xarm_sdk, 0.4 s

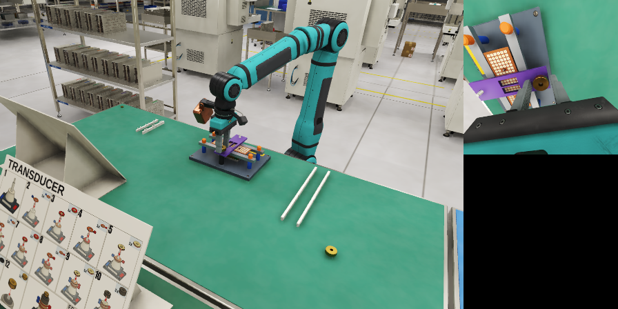R 432 -316 887, 0 0 -100, 94 -35 0, 39. Camera 1453 -149 1460, -86 -11 -50, -16 99 6
arm.set_servo_cartesian([431.7, -315.9, 886.8, -180.0, 0.3, 69.6])
arm.set_gripper_position(298)

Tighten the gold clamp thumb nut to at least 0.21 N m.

arm.set_servo_cartesian([431.3, -316.5, 886.5, -179.9, 0.0, 132.8])
